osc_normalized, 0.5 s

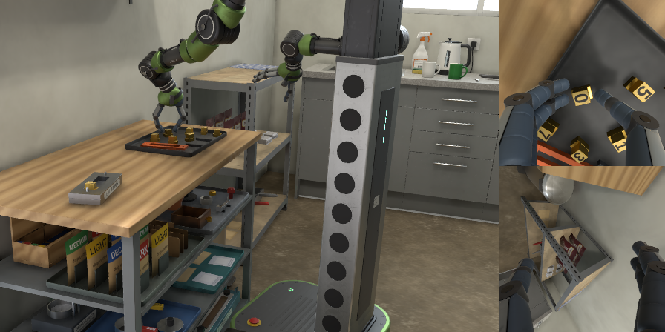R 370 -296 167, 75 -19 -64, 61 58 54, 126, tips 0 -75 146, 12 74 147, -12 74 147. L 591 56 37, 16 -6 -98, -69 -72 -7, 33, tips 0 26 146, 12 -25 147, -12 -24 147. Base. Camera -626 1486 450, 50 -82 -28, -85 -53 4

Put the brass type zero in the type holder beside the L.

[0.000, 0.000, 0.000, 0.000, 0.000, 0.000, -1.00, 0.000, 0.000, 0.000, 0.000, 0.000, 0.000, 0.000, 0.000, 0.000, 0.005, -0.002, -0.003, 0.000, 0.000, 0.000, 0.48, 0.000, 0.000, 0.000, 0.000, 0.000, 0.000, 0.000, 0.000, 0.000, 0.000, 0.000, 0.000]
